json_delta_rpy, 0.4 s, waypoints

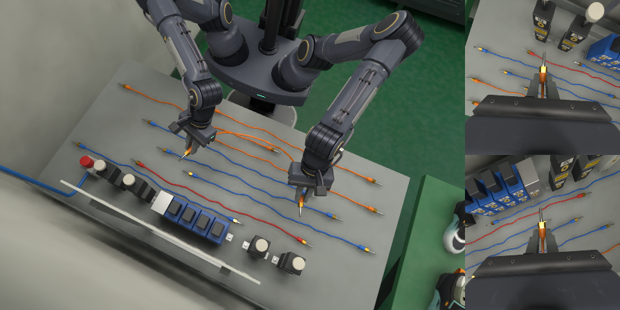R 560 -32 209, 38 -12 -92, -29 -96 0, 13. L 562 332 222, 38 11 -92, 29 -96 0, 13. Base. Camera 812 226 1060, -32 -15 -94, -43 90 0

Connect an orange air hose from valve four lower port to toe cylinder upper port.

{"right": {"position": {"x": 64.4, "y": 26.9, "z": -147.2}, "rotation": {"roll": 0.2, "pitch": -0.1, "yaw": 16.3}, "grip": 0.00}, "left": {"position": {"x": 62.1, "y": -51.4, "z": -67.8}, "rotation": {"roll": -0.2, "pitch": 0.5, "yaw": -17.0}, "grip": 0.00}, "base": {"forward": -0.1, "left": 0.0, "turn_left": 0.0}}
